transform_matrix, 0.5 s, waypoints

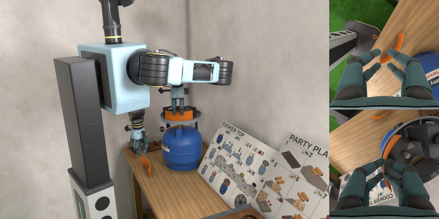R 384 67 1032, 3 4 -100, 65 76 5, 0, tips 19 -5 131, 19 7 131, -19 5 131, -19 -7 130. L 224 199 822, 1 0 -100, 96 29 1, 14, tips 19 15 131, 19 -15 131, -19 -15 131, -19 15 131. Base. Camera -391 -957 1466, 53 79 -31, 82 -57 -5
right matrix: -0.759 0.650 0.034 0.384 0.651 0.758 0.043 0.067 0.003 0.055 -0.999 1.032; gripper: 0.000; thumb: 0.019 -0.005 0.131; index: 0.019 0.007 0.131; middle: -0.019 0.005 0.131; ring: -0.019 -0.007 0.130
left matrix: -0.292 0.956 0.005 0.224 0.956 0.292 0.005 0.199 0.003 0.006 -1.000 0.822; gripper: 0.014; thumb: 0.019 0.015 0.131; index: 0.019 -0.015 0.131; middle: -0.019 -0.015 0.131; ring: -0.019 0.015 0.131
base: 0.000 0.000 0.000

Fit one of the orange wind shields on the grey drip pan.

right matrix: -0.758 0.651 0.034 0.382 0.652 0.757 0.044 0.066 0.003 0.056 -0.998 1.025; thumb: 0.019 0.011 0.122; index: 0.019 -0.018 0.116; middle: -0.019 -0.017 0.118; ring: -0.019 0.015 0.118
left matrix: -0.287 0.958 0.000 0.224 0.958 0.287 0.006 0.199 0.006 0.002 -1.000 0.822; gripper: 0.013; thumb: 0.019 0.014 0.131
base: 0.001 0.000 0.000
